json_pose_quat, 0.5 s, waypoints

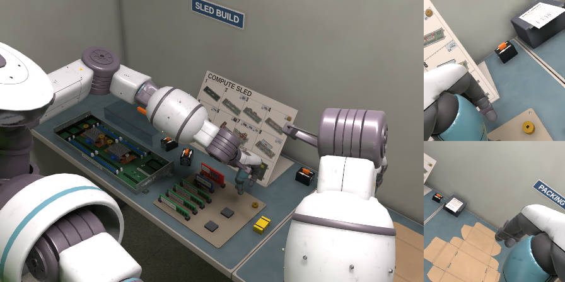R 429 -546 531, 0 0 -100, 100 0 0, 119, tips 21 -14 152, 30 130 154, 6 130 155. L 743 -98 75, -1 1 -100, -100 -1 1, 19, tips 21 -31 154, 22 -85 155, 8 -55 93. Base. Camera -206 -756 1133, 60 52 -60, 67 -75 2
{"right": {"position": [0.429, -0.546, 0.531], "rotation": [0.001, 0.707, 0.707, -0.002], "gripper": 0.119, "thumb": [0.021, -0.014, 0.152], "index": [0.030, 0.130, 0.154], "middle": [0.006, 0.130, 0.155]}, "left": {"position": [0.743, -0.098, 0.075], "rotation": [0.001, 0.709, -0.705, -0.009], "gripper": 0.019, "thumb": [0.021, -0.031, 0.154], "index": [0.022, -0.085, 0.155], "middle": [0.008, -0.055, 0.093]}, "base": [0.000, 0.000, 0.000]}

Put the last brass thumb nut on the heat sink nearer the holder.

{"right": {"position": [0.429, -0.545, 0.531], "rotation": [0.000, 0.707, 0.707, -0.002]}, "left": {"position": [0.749, -0.138, 0.020], "rotation": [0.000, 0.709, -0.705, -0.004], "index": [0.022, -0.086, 0.155]}}
